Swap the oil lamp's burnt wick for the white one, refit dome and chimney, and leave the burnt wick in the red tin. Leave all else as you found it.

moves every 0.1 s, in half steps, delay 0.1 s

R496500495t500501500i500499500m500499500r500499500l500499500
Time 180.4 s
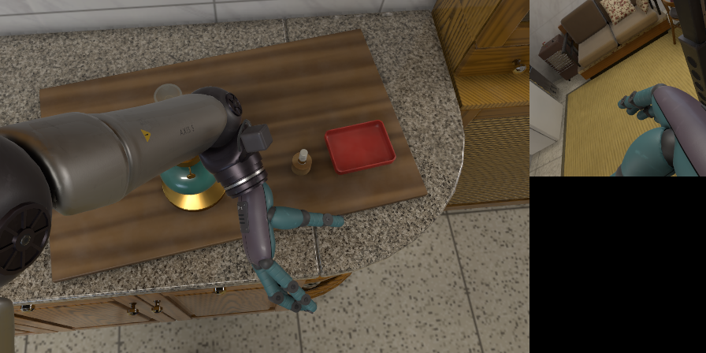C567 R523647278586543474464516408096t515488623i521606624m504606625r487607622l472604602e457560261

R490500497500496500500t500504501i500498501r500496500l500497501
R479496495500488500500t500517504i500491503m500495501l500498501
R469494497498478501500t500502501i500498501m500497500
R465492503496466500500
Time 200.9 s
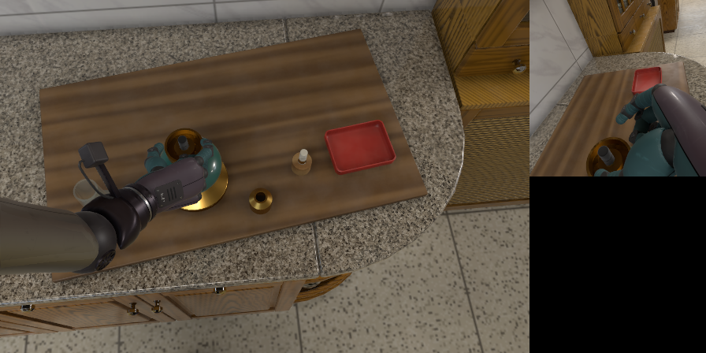C567 R471665329490559580599500512039t515510624i515583626m506544574r490540566l479539559e437553257

hold
hold
hold
R499516509t500505500i500495500
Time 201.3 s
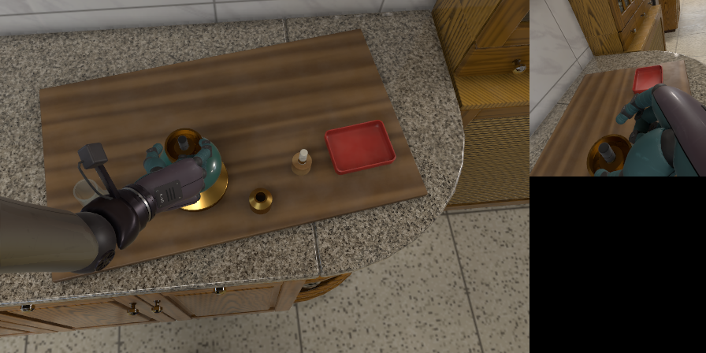C567 R470666329490559580599500512039t515510624i515583626m506544574r490540566l479539559e437553258

R499530520
R497540527t500505500e508550544
R497540525t500504500i500495500
R497528514t500504500i500495500
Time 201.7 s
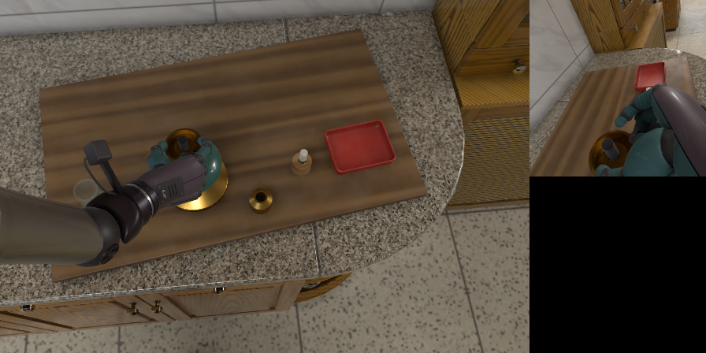C567 R470670333490559580599500512032t515514624i515579626m506544574r490540566l479539559e437557261

Ri500495500
R499506498t500504500i500494500
Rt500504500i500494500
Rt500504500i500494500
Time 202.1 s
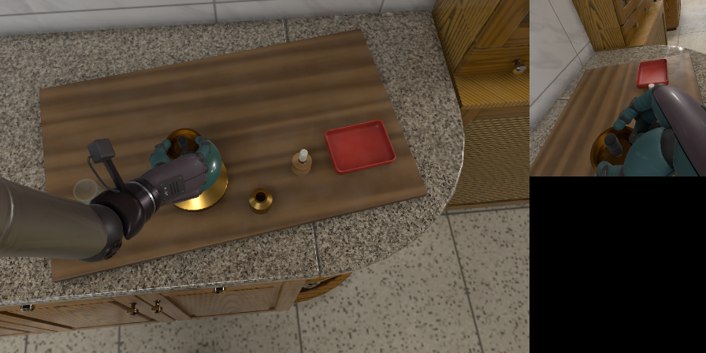C567 R470673335490559580599500512025t515519624i515572626m506544574r490540566l479539559e438560264

Rt500504500i500494500
Rt500504500i500494500
R499500496t500504500i500494500
Rt500504500i500494500
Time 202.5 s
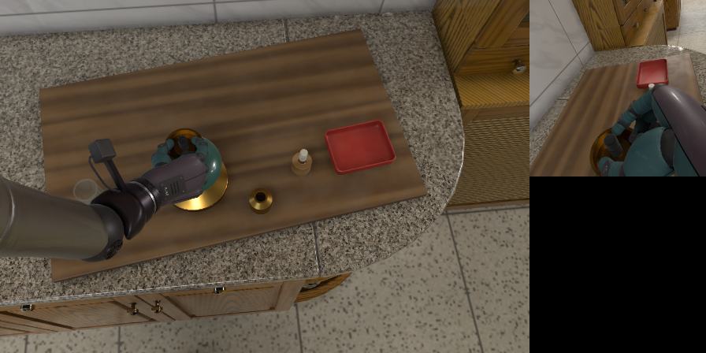C567 R470673335490559580599500512016t515523624i516565626m506544574r490540566l479539559e438560264

Rt500504500i500494500
Rt500504500i501494500
Rt500504500i501494500
Rt500504500i501493500
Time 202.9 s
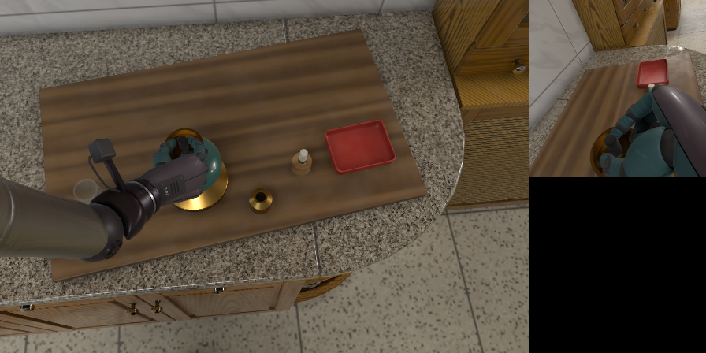C567 R470673335490559580599500512009t515528624i516559626m506544574r490540566l479539559e438560264

Rt500504500i500499499
Rt500505500
Rt500504499i501491497
Rt501511496i503481494m500500497r500500497l500501498
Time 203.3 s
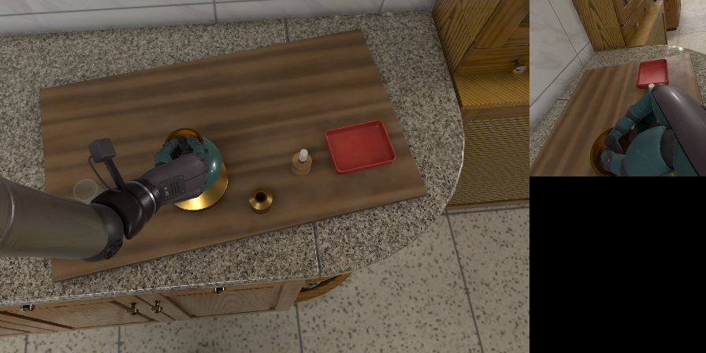C567 R470673335490559580599500512005t515531625i516558626m506544574r490540566l479539559e438560264

Rt502518493i505473490l501500497
R499498496t502522492i505473488m500500497
R498486494i504476489m500500497r500500497l501500497
R496472495m500500497
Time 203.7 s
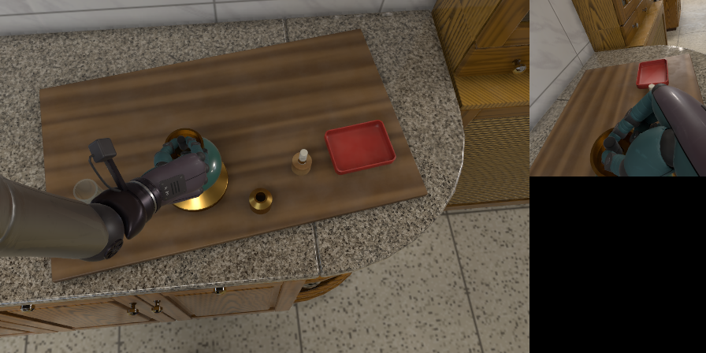C567 R470673335490559580599500512003t515531624i516554626m506544571r490540563l479539557e438560264

R499458496m500500497r500500497l500500498
R499446496t505523492m500500497r500500497l500500498
R500442496
R502440495m500500497r499500497l500501498
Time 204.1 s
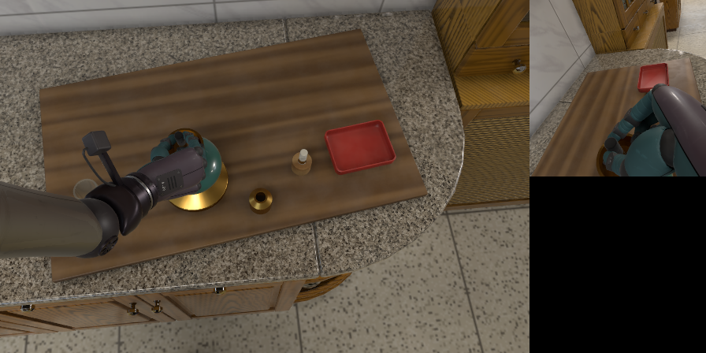C567 R470667335490559580599500513003t513531624i516554626m506544567r491540560l479539554e437556260

R511440496
R525442499498502501500m500500497r500501498
R557454504494506500500l500501499
R591472515489510500500
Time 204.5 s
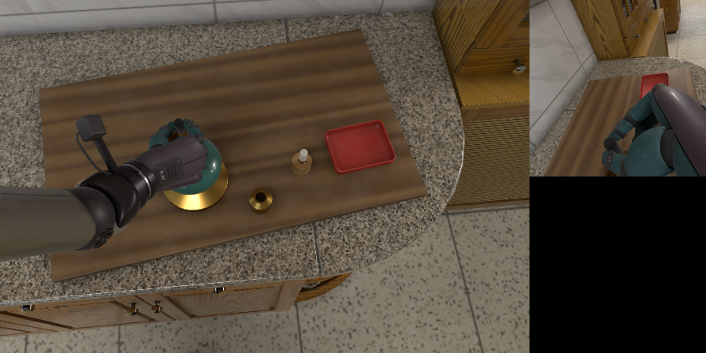C567 R472657335491559580599500512003t514531624i517554626m506544564r490541558l479540552e437549253

R619484521487512501500m500501499r499501499
R631492523485512501500e538526526
R636498521483514500500e535536536
R638506520483514500500t505523492i504477490r500501499l500501499e529548547
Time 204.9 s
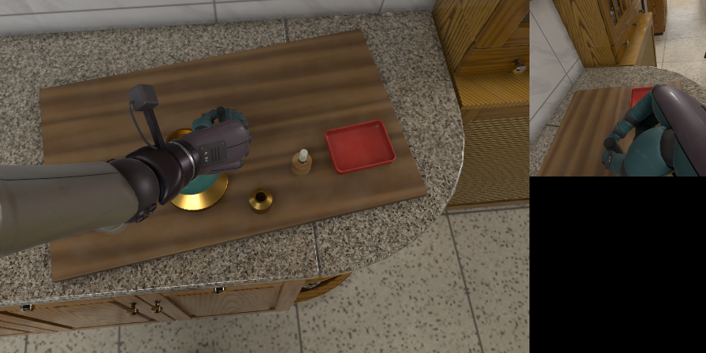C567 R491655339495565576600501506003t515531624i517554626m506545563r490542557l478541552e442547252

R638514520483514500500
R639520518485514499500
R637530516485514499500
R638538514485516499500
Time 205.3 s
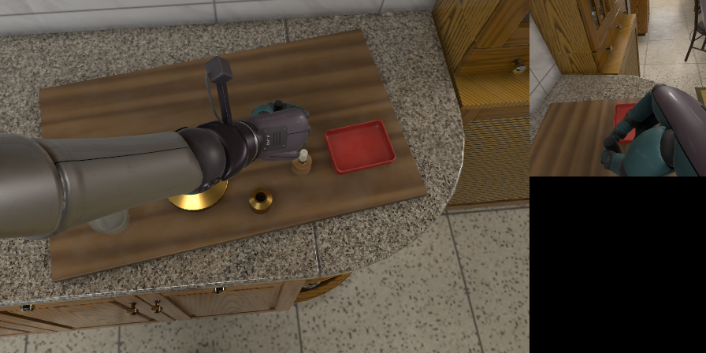C567 R514657342500572570600501498004t516531624i516554626m506545563r490542556l478542551e447552256

R633546513485514499500
R626552516487514499500
R619562515487512501500
R610576514489510500500
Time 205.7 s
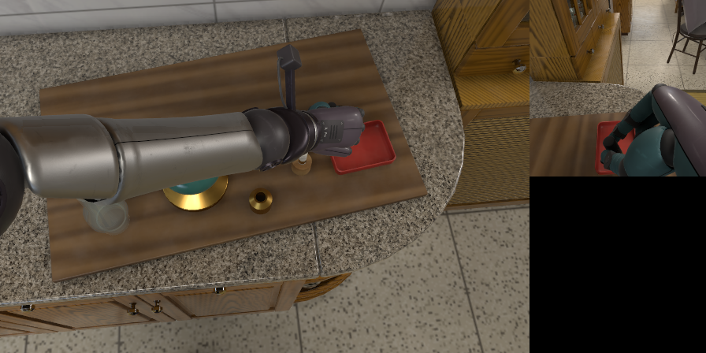C567 R536664346506577563599501490004t516531624i516554626m506545563r490542556l478542551e448567268

R596592511489510500500
R582604507491508499500
R558608501493506498500
R537602497
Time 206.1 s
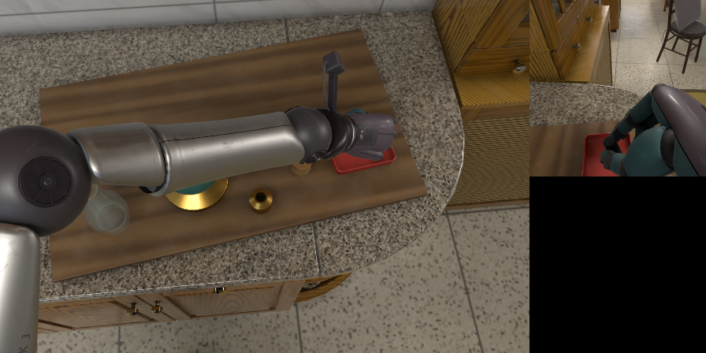C567 R551679349508581558599501485003t516531624i516554626m506545563r490542556l478542551e450591278

R519584493
R511560489
R506532489502502499500t502523491r500501500
hold
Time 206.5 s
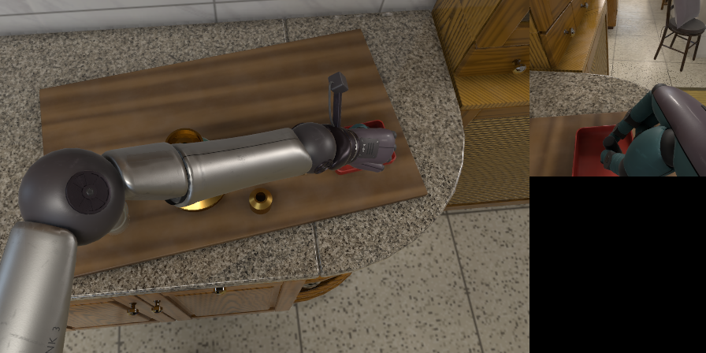C567 R554693350509582556599500484003t516531624i516554626m506545563r490542556l478542551e454606281

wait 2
R500496489
hold
R500498489t502520493i504479491
R500512489t501516495i503483493
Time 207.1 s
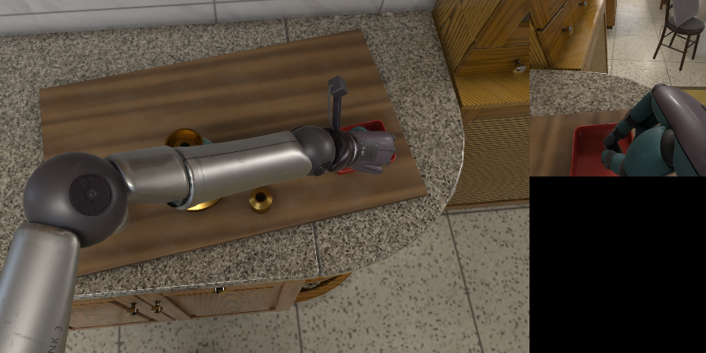C567 R555694350509582556599500484003t516531624i516554626m506545563r490543556l478542551e454609281

R501528491t501513496i502486494
R504536499t501511497i502488496
R504536509t501509497i502489496
R504532522t501508498i502490497
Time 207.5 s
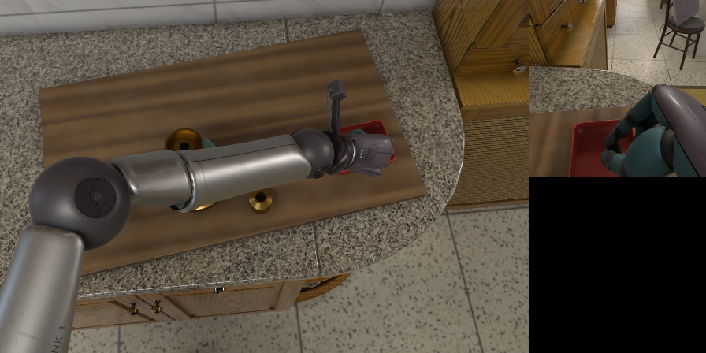C567 R555698350510582556599500483004t516531624i516554626m506545563r490543556l478542551e454612281

R505530530i502491497
R502534529t501508498i501492497l500500501
R502542521t500508498m500500501r500500501
R499546509t499507498i500493498r500499501l501499501
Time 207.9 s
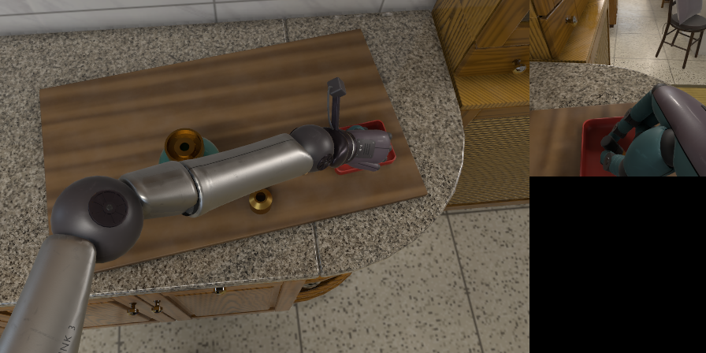C567 R556703356510582557599500484005t517530624i517554626m506545563r490543556l478542551e455624280

R498540501m500500502r500499501l501499501
R496524495i501493498
Rt499504499i501494498m500499502r500500501l500500502
R498496490m500499502r500500502
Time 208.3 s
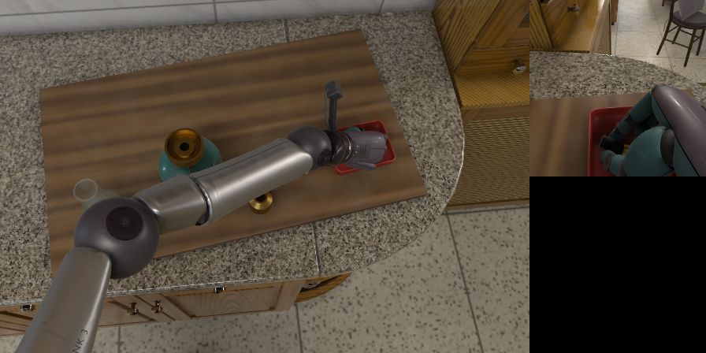C567 R556711359509582556599500483005t516530624i516555626m506545565r490542557l478541552e458634278

Rm500499502r500499502l500499502
Rt500506499r500499502
hold
hold
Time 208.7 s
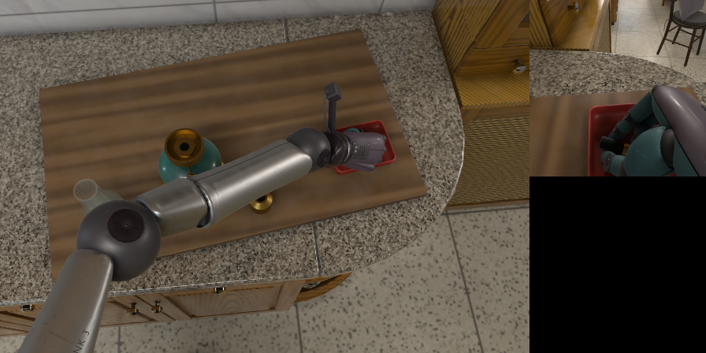C567 R556711359510582556599500483005t515530624i516554626m506544567r490541560l478540554e458635278

hold
hold
R496488491
hold
hold
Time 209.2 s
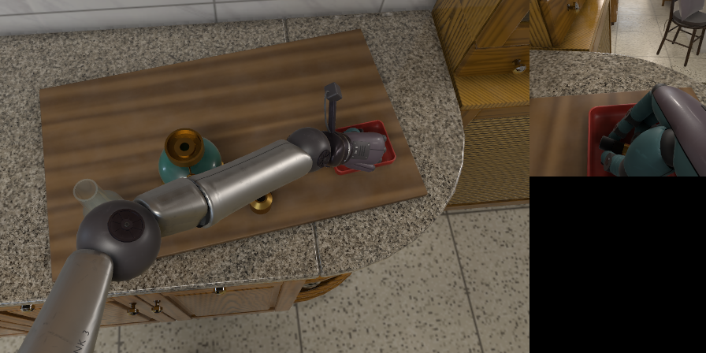C567 R556711359510582556599500483004t515530624i516555626m506544567r490541560l478540554e458635278

hold
hold
R498488490t500503499i500497499
Rt501500500i500499500
R498484490t500498500i500502500
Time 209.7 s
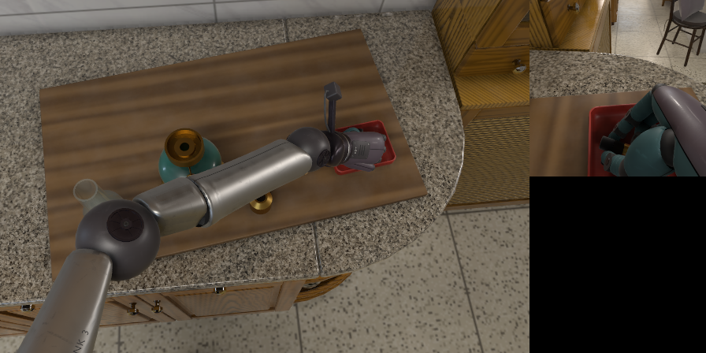C567 R556711359510582556599500483005t515530624i516555626m506544567r490541560l478540554e458635278

R498478490t500496500i500504500
R498460490t500489500i499516499m500500502r500500502l500500501
R496438489t500485500i499521499l501499502
R483410477508500499500t500491500i499516499m500500502l501499504
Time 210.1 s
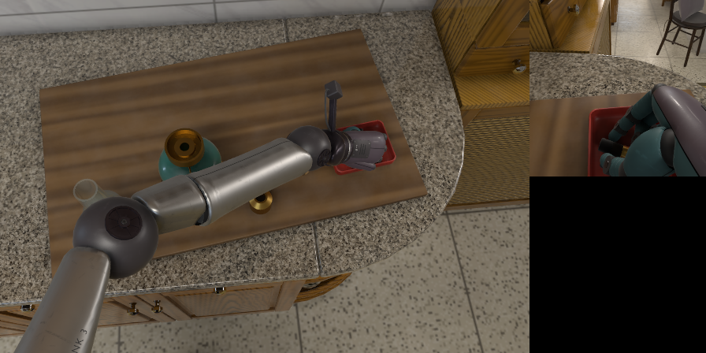C567 R556709358510582556599500483012t515525624i516560626m506544568r490541560l478540554e457633278

R464394462514500497500t500499500i500507499m500500502r500500502e458394520
R446406443518502497500m500500505r500500502
R437432430518504497500i500499500r500500502l500500502
R430460422518504497500r500500502e513364482
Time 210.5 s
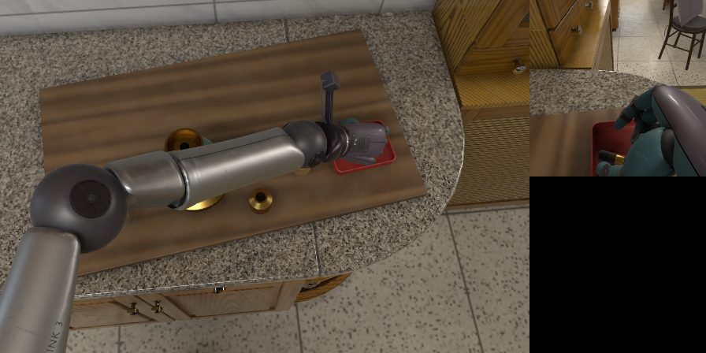C567 R552695355511578561599499483027t516518624i515575625m506544571r490541563l479539558e451613282

R412476420524502495500e537374469
R390488420530500495500r500499501e533404468
R379508424531498497500r500499501e513452482
R383522440528498496500e497494499
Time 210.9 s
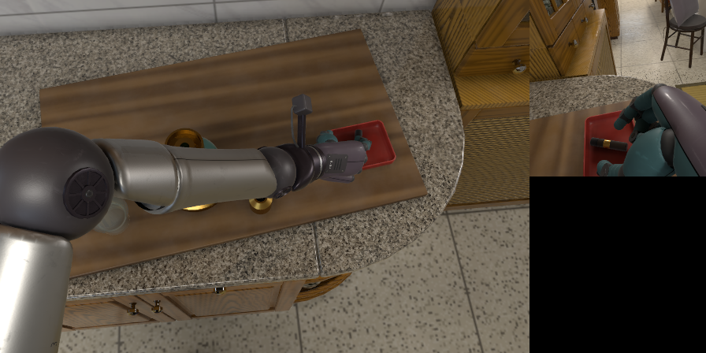C567 R540689344515570570598499480025t516519624i515574625m506544574r490541565l479539560e457586276

R413534463523498498500e494526511
R445538480e496544517
R475528490508500499500
hold
